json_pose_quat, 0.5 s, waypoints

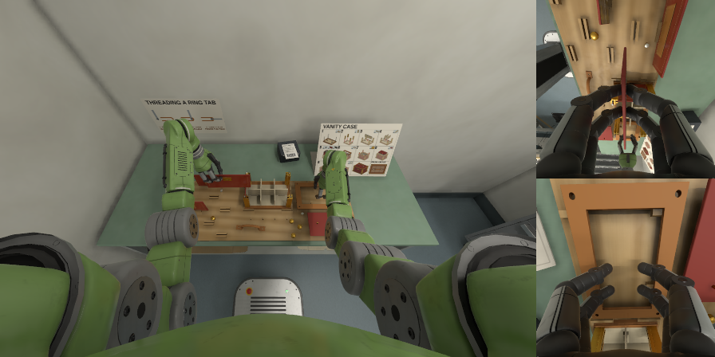R 566 -267 65, -1 0 -100, -100 0 1, 34, tips 18 -25 146, 18 25 147, -18 25 146, -18 -25 146. L 540 223 238, -2 -24 -97, 100 1 -2, 0, tips 19 5 146, 18 -9 146, -18 -8 146, -18 6 145. Base. Head 0 56. Camera 106 1 873, 56 0 -83, 0 -100 0
{"right": {"position": [0.566, -0.267, 0.065], "rotation": [0.002, 0.708, -0.706, -0.004], "gripper": 0.034, "thumb": [0.018, -0.025, 0.146], "index": [0.018, 0.025, 0.147], "middle": [-0.018, 0.025, 0.146], "ring": [-0.018, -0.025, 0.146]}, "left": {"position": [0.540, 0.223, 0.238], "rotation": [0.080, 0.697, 0.707, -0.093], "gripper": 0.000, "thumb": [0.019, 0.005, 0.146], "index": [0.018, -0.009, 0.146], "middle": [-0.018, -0.008, 0.146], "ring": [-0.018, 0.006, 0.145]}, "base": [0.000, 0.000, 0.000], "head": [0.001, 0.978]}

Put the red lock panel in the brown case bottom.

{"right": {"position": [0.565, -0.268, 0.065], "rotation": [0.001, 0.708, -0.706, -0.004], "thumb": [0.019, -0.025, 0.146], "index": [0.018, 0.026, 0.146]}, "left": {"position": [0.505, 0.057, 0.240], "rotation": [0.089, 0.700, 0.703, -0.091], "thumb": [0.019, -0.021, 0.130], "index": [0.018, 0.028, 0.121], "middle": [-0.018, 0.028, 0.121], "ring": [-0.018, -0.028, 0.122]}, "head": [0.003, 0.978]}
